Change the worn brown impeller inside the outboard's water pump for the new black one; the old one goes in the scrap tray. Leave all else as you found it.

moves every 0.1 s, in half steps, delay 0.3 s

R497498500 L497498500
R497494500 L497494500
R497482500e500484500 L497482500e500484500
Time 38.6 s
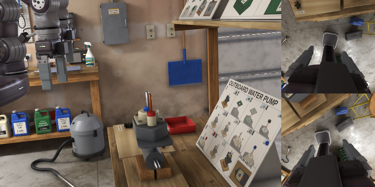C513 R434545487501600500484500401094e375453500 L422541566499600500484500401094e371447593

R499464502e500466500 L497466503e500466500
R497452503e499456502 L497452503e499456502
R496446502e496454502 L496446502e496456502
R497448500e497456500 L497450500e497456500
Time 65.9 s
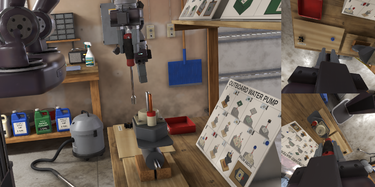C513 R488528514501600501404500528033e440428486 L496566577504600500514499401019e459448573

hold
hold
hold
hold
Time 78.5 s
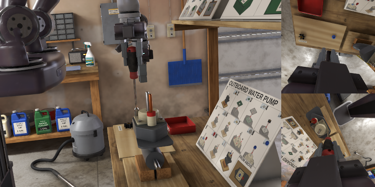C513 R490539516500600500400500507034e447433490 L495566578500600500515500401019e459449573

R498500499500386500500
R498498499502386501500
R498500499502386501500
R498500499502386501500
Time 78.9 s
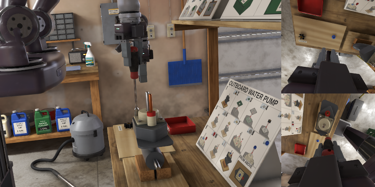C513 R490539516500600500428500430034e447433490 L495566578500600500515500401019e459449573

R497500500503386500500
R497500500503388500500
R497500500502386501500
R497500500502384501500
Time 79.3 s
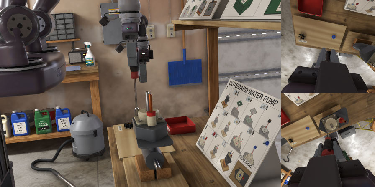C513 R490538516499600500504500400034e448433490 L496566578500600500515500401019e460449573

R497500500502388501500
R497500500502386501500
R497500500502386501500
R496500499502386501500
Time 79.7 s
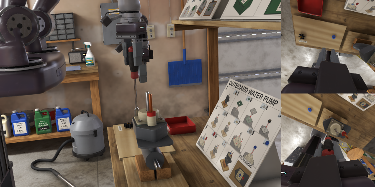C513 R490538516499600499577500436034e448433491 L495566578500600500515500401019e459449573

R496500499502386501500
R497500500502388501500
R497500500502384501500
R497500500502386501500
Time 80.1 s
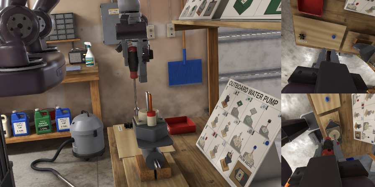C513 R490538516500600499599500514034e447433491 L495566578500600500515500401019e459449573

R496500499502386501500
R497500500502386501500
R498500499500386503500
R498500499500392503500
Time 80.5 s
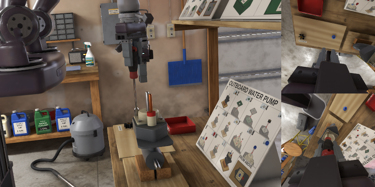C513 R490539516501600499556500583034e447433491 L495566578500600500515500401019e459449573

R497498497502432501500
hold
R496498499500496500500
hold
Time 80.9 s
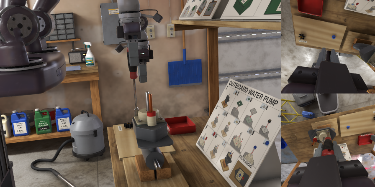C513 R491539516501600500478501598034e447433490 L495566578500600500515500401019e459449573

R497498500500500500514
hold
hold
hold
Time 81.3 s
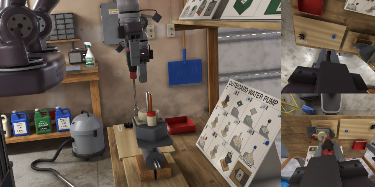C513 R490539516501600500467501594034e447433490 L495566578500600500515500401019e459449573

R498500499500508500500
R497500497500548500500
R497500497500592500500
R497498497500612500500
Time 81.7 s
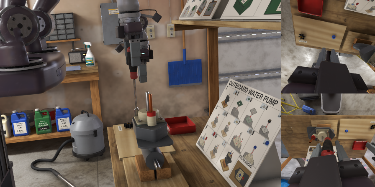C513 R490538516501600500467500595048e447433490 L495566578500600500515500401019e459449573

R498498499498618499500
R498498499498620499500
R497498500498618499500
R496498499500618500500
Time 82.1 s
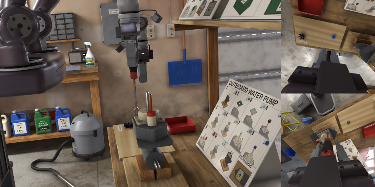C513 R490539516500600500521500598048e447433490 L495566578500600500515500401019e459449573

R496500499500618500500
R498500499498616499500
R498498499498618499500
R498498499500618500500
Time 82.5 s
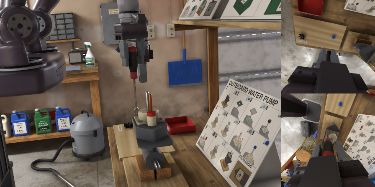C513 R490539516500600499589500546048e447433490 L495566578500600500515500401019e459449573

R498498499500620500500
R497498500498618499500
R497498500498618499500
R496500499501616498500
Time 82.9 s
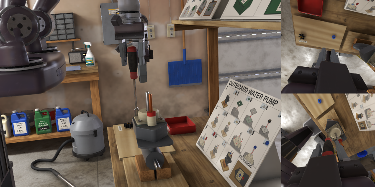C513 R490539516499600500593500463048e447433490 L495566578500600500515500401019e459449573

R497500497501618498500
R498498499498618499500
R498498499498618499500
R497498500500618500500
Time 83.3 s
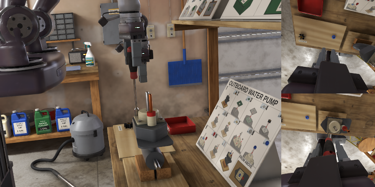C513 R490539516499600500532500405048e447433490 L495566578500600500515500401019e459449573

R497498500501618498500
R498498499500618497500
R497498497498618499500
R498498499500620500500
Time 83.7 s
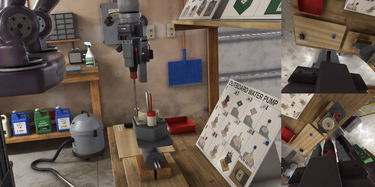C513 R490539516500600500449500414048e447433490 L495566578500600500515500401019e459449573

R498498499500612500460
R498498499500570500460
R497498500500528497461
hold
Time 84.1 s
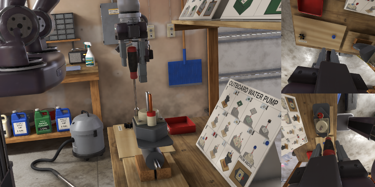C513 R490539516500600500401500483048e447433490 L495566578500600500515500401019e459449573

R498498499500490500500
R498498499500450500500
R498498499502408501500
R498498499502388501500
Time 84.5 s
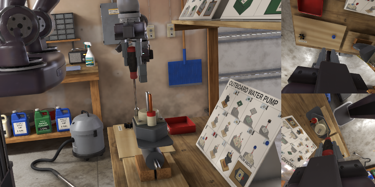C513 R490539516501600500401501515030e447433490 L495566578500600500515500401019e459449573

R498498499503384500500
R497498500501382498500
R497498500501382498500
R499498502502382501500
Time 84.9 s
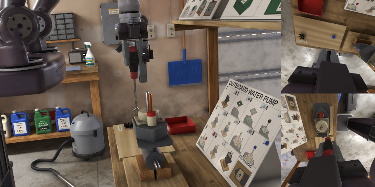C513 R490539516499600500408500460030e447433490 L496566578500600500515500401019e459449573

R500498500502382501500
R497500500502382501500
R497500500503382500500
R497498500503382500500
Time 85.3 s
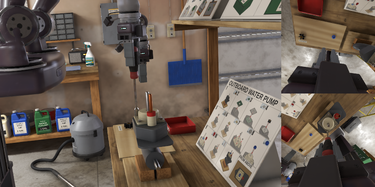C513 R490539516500600500471500404030e447434490 L495566578500600500515500401019e459449573

R497498500502384501500
R497498500502382501500
R497500500502380501500
R497500500502382501500
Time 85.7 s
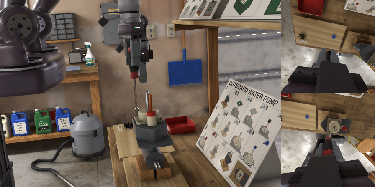C513 R490539515500600499554500416030e447434490 L495566578500600500515500401019e459449573

R496498499502382501500
R496498499502382501500
R497500500500382503500
R497500500500382503500
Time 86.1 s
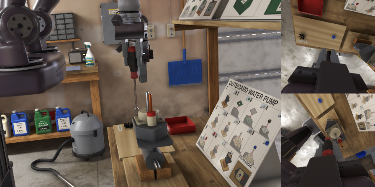C513 R490539516500600499599500486030e447434490 L496566578500600500515500401019e459449573

R496498499502382501500
R497498497502382501500
R497498497500382503500
R497500497500382503500
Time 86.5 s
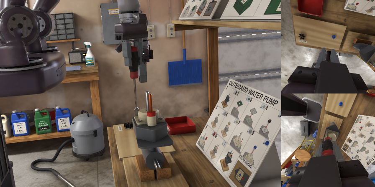C513 R491539516500600499575500566030e447434490 L496566578500600500515500401019e459449573

R496500499500390500500
R496498499500430500500
hold
Re512496504
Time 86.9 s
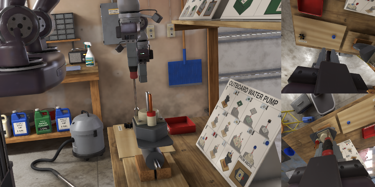C513 R491539516500600500498500600030e447433490 L495566578500600500515500401019e459449573

hold
hold
hold
hold
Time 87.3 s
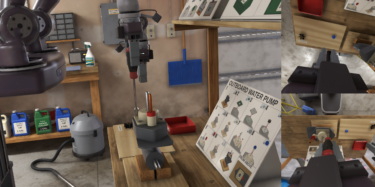C513 R490539516501600500468500595030e447433490 L495566578500600500515500401019e459449573

hold
hold
hold
hold
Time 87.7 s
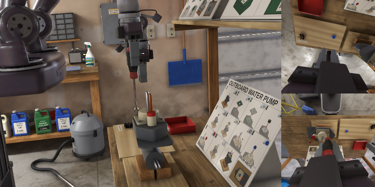C513 R490539516501600500468500595030e447433490 L495566578500600500515500401019e459449573

R496498499500500500518
hold
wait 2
R498500499500524500500
R498500499500568500500
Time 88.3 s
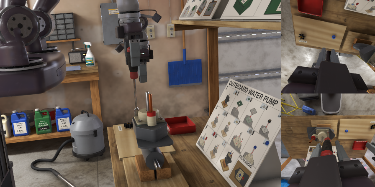C513 R490539516501600500468500595048e447433490 L495566578500600500515500401019e459449573

R498498499498602499500
R497498497498614499500
R497498497498616499500
R497498497500614500500
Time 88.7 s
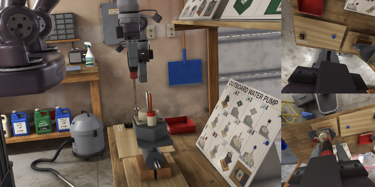C513 R490539516500600500499500600048e447433490 L495566578500600500515500401019e459449573

R497498500500612500500
R497500500498614499500
R497500500498614499500
R498498499498614499500
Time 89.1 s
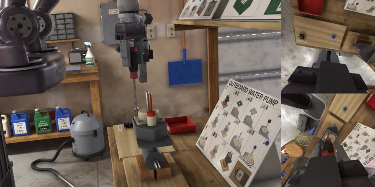C513 R490539516500600500574500568048e447433490 L495566578500600500515500401019e459449573

R498498499500614500500
R498498499501614498500
R497498497500612497500
R496498499498614499500
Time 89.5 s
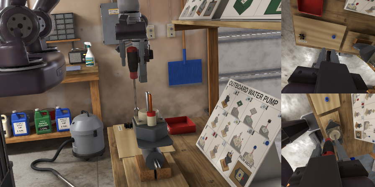C513 R490539516499600499600500490048e447433491 L495566578500600500515500401019e459449573

R497498500500614500500
R498500499500614500500
R498500499500616500500
R497498500500616500500
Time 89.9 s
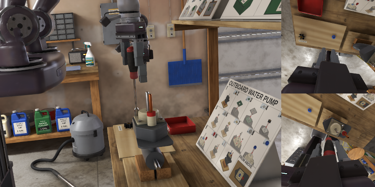C513 R490539516500600500560500420048e447433490 L495566578500600500515500401019e459449573

R497498500498614499500
R498498499498614499500
R498498499500614497500
R498498499500614497500
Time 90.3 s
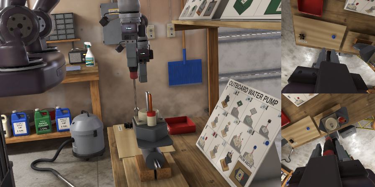C513 R490539516499600500481500402048e447433490 L496566578500600500515500401019e459449573

R496498499501614498500
R496498499500614500500
R498498499500614500500
R498498499498616499500
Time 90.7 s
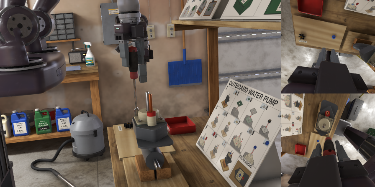C513 R490539516500600500415500448048e447433490 L495566578500600500515500401019e459449573

R498498499498616499500
R498498499498614499500
R498500499500588497460
R496500499500544497460
